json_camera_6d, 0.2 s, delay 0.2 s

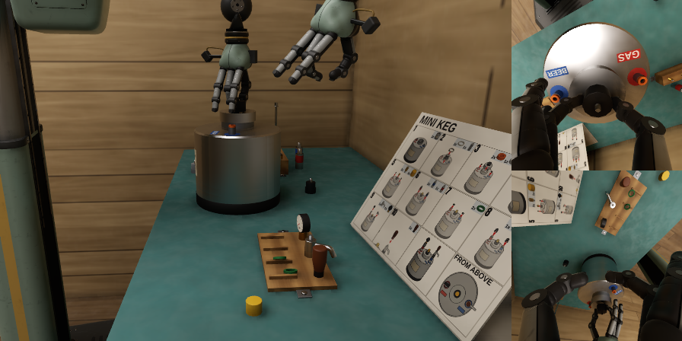R 135 -177 789, -14 89 44, -81 15 -56, 23, tips 0 -21 129, 23 102 129, 0 19 131, -23 103 129. L -47 -176 1051, 0 96 29, 40 -27 88, 37, tips 0 29 145, 23 -78 145, 0 -25 146, -23 -78 145. Base. Camera 388, 0 -96 -28
{"right": {"position": [0.135, -0.177, 0.789], "rotation": [0.569, 0.431, -0.701, -0.811, 0.153, -0.565], "gripper": 0.023, "thumb": [0.000, -0.021, 0.129], "index": [0.023, 0.102, 0.129], "middle": [0.000, 0.019, 0.131], "ring": [-0.023, 0.103, 0.129]}, "left": {"position": [-0.047, -0.176, 1.051], "rotation": [-0.915, -0.118, 0.386, 0.403, -0.266, 0.876], "gripper": 0.037, "thumb": [0.000, 0.029, 0.145], "index": [0.023, -0.078, 0.145], "middle": [0.000, -0.025, 0.146], "ring": [-0.023, -0.078, 0.145]}, "base": [0.000, 0.000, 0.000]}

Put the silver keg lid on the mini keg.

{"right": {"position": [0.135, -0.177, 0.789], "rotation": [0.569, 0.430, -0.701, -0.811, 0.153, -0.565], "gripper": 0.023, "thumb": [0.000, -0.021, 0.129], "index": [0.023, 0.103, 0.130], "middle": [0.000, 0.020, 0.131], "ring": [-0.023, 0.102, 0.130]}, "left": {"position": [-0.048, -0.167, 1.053], "rotation": [-0.863, -0.145, 0.483, 0.504, -0.248, 0.827], "gripper": 0.022, "thumb": [0.000, 0.005, 0.136], "index": [0.023, -0.078, 0.145], "middle": [0.000, 0.009, 0.131], "ring": [-0.023, -0.078, 0.145]}, "base": [0.000, 0.000, 0.000]}
